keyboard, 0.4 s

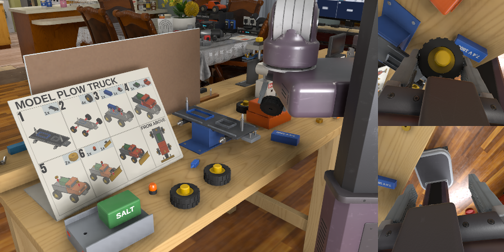R 574 309 1107, 0 100 0, 100 0 -4, 94. L 277 406 1098, -28 95 -13, 92 22 -33, 75. Base. Camera 1329, -1 40 91, 100 2 0

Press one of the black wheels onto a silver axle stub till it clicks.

L> a25 f23 s6 k9 e7 j11 x10
